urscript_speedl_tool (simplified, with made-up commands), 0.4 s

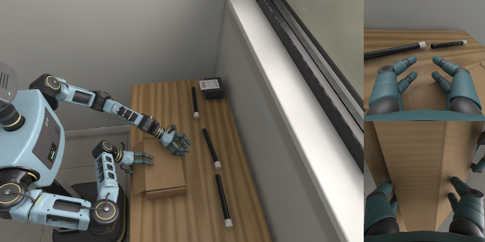R -193 1052 527, 64 76 7, 76 -65 9, 102, tips 19 -60 131, 19 57 131, -19 58 131, -19 -59 130. L 14 1019 601, 83 46 -32, -25 -21 -95, 30, tips 19 23 131, 19 -23 131, -19 -23 131, -19 24 132. Base. Camera 1879, 0 80 60, 100 0 0

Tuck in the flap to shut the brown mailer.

right: speedl(in_tool([0.001, 0.046, 0.000, 0.01, 0.01, 0.00]), a=5)
right: rq_move(29)
right: set_thumb([0.000, 0.007, -0.001])
right: set_index([0.000, 0.000, 0.000])
right: set_middle([0.000, 0.000, 0.000])
right: set_ring([0.000, 0.000, 0.000])
left: speedl(in_tool([-0.012, -0.008, 0.013, 0.00, -0.57, -0.25]), a=5)
left: rq_move(186)
left: set_thumb([0.000, 0.000, 0.000])
left: set_index([0.000, 0.000, 0.000])
left: set_middle([0.000, 0.000, 0.000])
left: set_ring([0.000, -0.003, -0.003])
set_base([0.000, 0.000, 0.000])
